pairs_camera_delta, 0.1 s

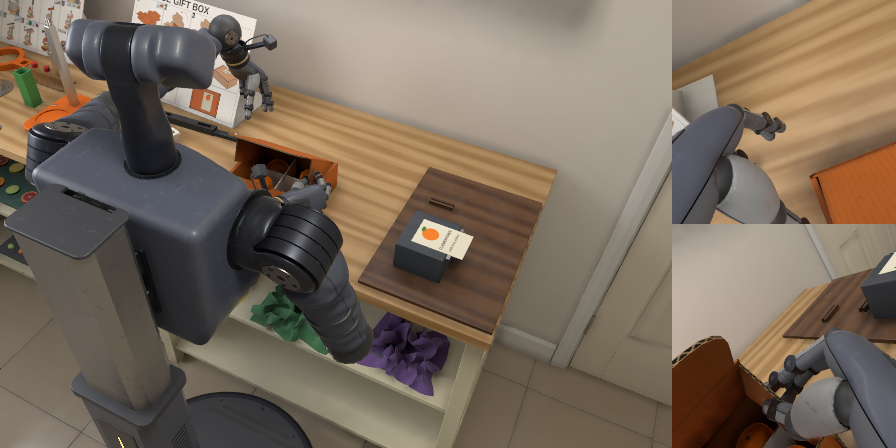R -50 -102 1405, 10 -44 89, 99 1 -10, 0, tips 20 37 124, 28 51 126, 6 49 122, -10 43 56, -22 42 51. L -194 -283 1521, 4 94 34, -32 34 -89, 96, tips 15 11 123, 24 -105 125, 6 -105 126, -10 -40 66, -22 -39 60. Base. Camera 1815, 2 -71 -70

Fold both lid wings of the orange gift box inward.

R: position x=+0 y=+0 z=+0 rotation rx=+0.1 ry=-0.2 rz=-0.5 thumb thumb_x=-5 thumb_y=+22 thumb_z=-9 index index_x=-9 index_y=-16 index_z=-7 middle middle_x=+0 middle_y=-3 middle_z=-1 ring ring_x=+0 ring_y=+0 ring_z=+0 little little_x=+1 little_y=-1 little_z=+1 | L: position x=+33 y=+19 z=-13 rotation rx=-6.1 ry=+1.2 rz=+13.6 thumb thumb_x=+0 thumb_y=+1 thumb_z=+0 index index_x=+0 index_y=+0 index_z=+0 middle middle_x=+0 middle_y=-1 middle_z=+0 ring ring_x=+0 ring_y=+0 ring_z=-1 little little_x=+1 little_y=+0 little_z=-1 | base forward=+0 left=+0 turn_left=+0.0
